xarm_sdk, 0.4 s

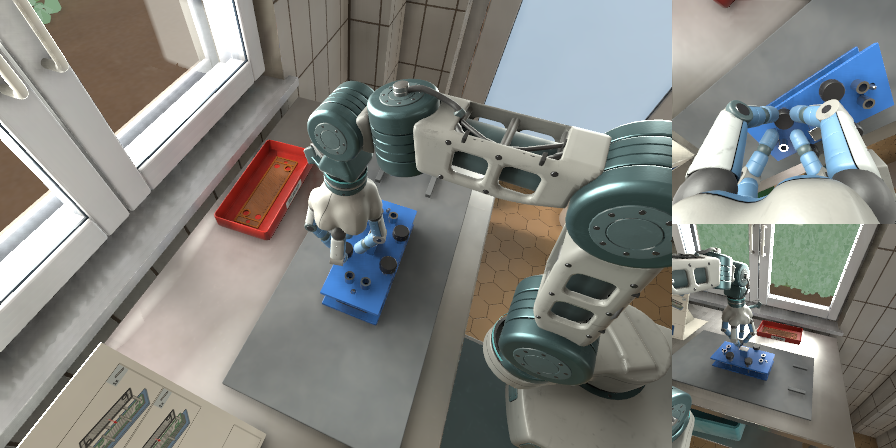R 529 66 1033, 0 0 -100, -97 -24 0, 30, tips 0 -23 158, 24 0 158, 0 26 159, -24 0 158. Base. Camera 380 379 1570, 27 -52 -81, -89 -45 -2
arm.set_servo_cartesian([529.3, 65.9, 1032.7, -179.8, 0.1, -76.1])
arm.set_gripper_position(157)
arm.move_thumb(0.0, -22.8, 158.1)
arm.move_index(24.0, 0.0, 158.1)
arm.move_middle(0.0, 25.8, 158.5)
arm.move_ring(-24.2, 0.0, 158.1)
base.move(0.0, 0.0, 0.0)

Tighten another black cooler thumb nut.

arm.set_servo_cartesian([529.5, 65.2, 1033.3, -179.9, 0.0, -21.6])
arm.set_gripper_position(132)
arm.move_thumb(0.0, -21.8, 157.1)
arm.move_index(22.0, 0.0, 157.8)
arm.move_middle(0.0, 22.4, 157.5)
arm.move_ring(-22.2, 0.0, 157.7)
base.move(0.1, 0.0, 0.0)
